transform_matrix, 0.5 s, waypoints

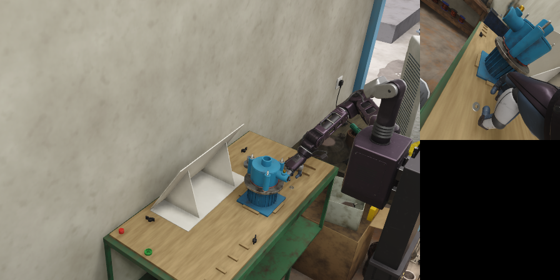R 368 -97 54, 1 3 -100, 35 93 3, 17, tips 14 18 90, 14 60 91, 5 37 62, -9 34 55, -18 33 50. Base. Camera -232 1379 1238, 48 -69 -54, -80 -60 5
matrix: -0.935 0.354 0.014 0.368 0.354 0.935 0.026 -0.097 -0.004 0.029 -1.000 0.054; gripper: 0.017; thumb: 0.014 0.018 0.090; index: 0.014 0.060 0.091; middle: 0.005 0.037 0.062; ring: -0.009 0.034 0.055; little: -0.018 0.033 0.050
base: 0.000 0.000 0.000

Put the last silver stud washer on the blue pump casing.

matrix: -0.938 0.345 0.012 0.366 0.345 0.938 0.029 -0.096 -0.002 0.031 -1.000 0.010
